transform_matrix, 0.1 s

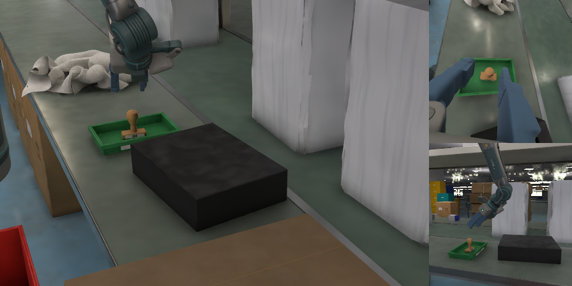R 450 247 163, -34 62 -71, 88 47 -1, 49. Camera 1144 -1004 656, -34 84 -42, 93 36 -3
matrix: -0.332 0.882 -0.335 0.450 0.629 0.472 0.618 0.247 0.703 -0.006 -0.711 0.163; gripper: 0.049

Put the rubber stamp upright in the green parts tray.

matrix: -0.331 0.880 -0.341 0.450 0.627 0.475 0.618 0.246 0.706 -0.010 -0.708 0.173
